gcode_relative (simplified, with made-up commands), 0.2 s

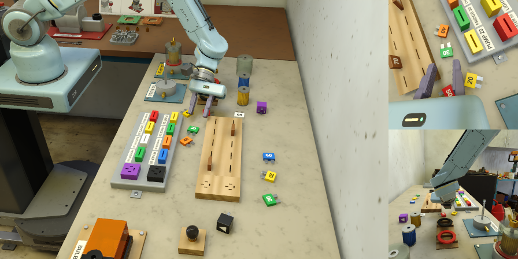R 588 -140 41, -17 -74 -65, -97 23 0, 33. Camera 709 -975 620, -11 79 -61, 99 14 0

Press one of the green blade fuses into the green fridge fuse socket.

G91 G1 X-0.7 Y-4.4 Z-0.1 A-0.9 B0.5 C0.2 S33.0
